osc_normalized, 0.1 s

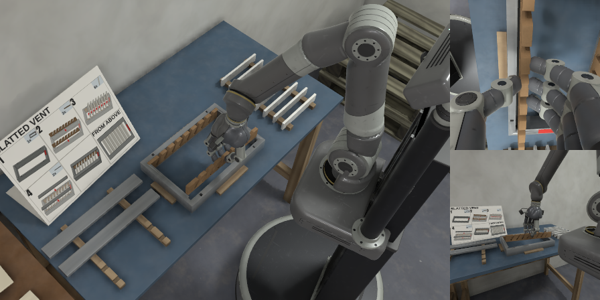R 416 56 122, 11 4 -99, 96 -26 9, 6, tips 0 -16 175, 30 13 178, 0 13 178, -30 13 178. Camera 76 880 1392, 22 -54 -81, -89 -46 6

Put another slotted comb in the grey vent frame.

[-0.002, -0.001, -0.021, 0.000, 0.000, 0.000, 1.00, 0.000, 0.000, 0.000, 0.000, 0.000, 0.000, 0.000, 0.000, 0.000, 0.000, 0.000, 0.000]
